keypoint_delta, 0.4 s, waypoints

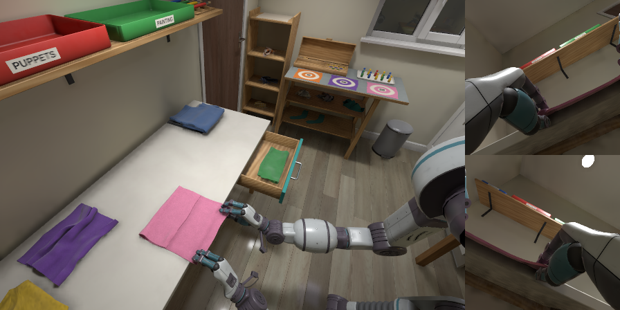R -4 846 541, -94 17 29, -15 -99 8, 2, tips 21 45 154, 30 68 156, 5 67 156. L -92 846 340, -85 17 49, 16 98 -7, 5, tips 21 -41 154, 30 -67 154, 6 -65 156. Base. Camera 1649, 3 68 73, 100 -4 0

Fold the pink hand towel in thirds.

R499502501500496500501505499t505543480i498469486m502484491 L500501500499496501500505500t505461484i499523489m501512492 B500500500
